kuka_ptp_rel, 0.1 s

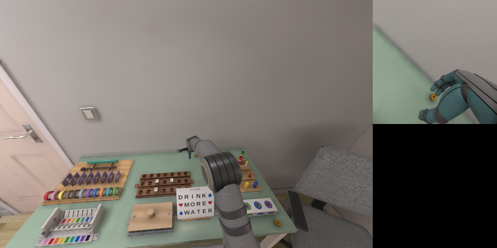R joints -15 35 -8 88 -11 21 23, 616 76 113, -1 0 -100, 100 -8 -1, 40, tips 13 13 105, 18 65 106, 4 65 105. Torso joints 509. Base. Camera 29 151 723, 84 -8 -53, -9 -100 0

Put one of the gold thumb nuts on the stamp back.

PTP_REL {A1 2.42, A2 4.41, A3 1.29, A4 -6.20, A5 0.76, A6 1.53, A7 -2.16}
GRIP(40.0)
